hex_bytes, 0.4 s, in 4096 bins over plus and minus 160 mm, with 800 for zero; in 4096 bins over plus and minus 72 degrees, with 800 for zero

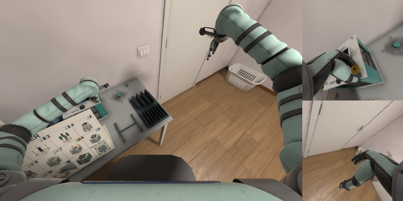R 321 298 543, 0 100 -4, 54 3 84, 69, tips 12 -2 104, 18 80 105, 3 80 105. L -349 515 403, 2 100 0, 81 -1 -59, 35, tips 13 -16 105, 17 -63 105, 3 -63 105. Base. Head 0 52. Camera 706, 0 79 61, 100 0 0

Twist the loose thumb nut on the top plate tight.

7FB80980480080080026180080080080080080080080080080F7FE7FC80A806607922800800800800800800800800800800800800800800
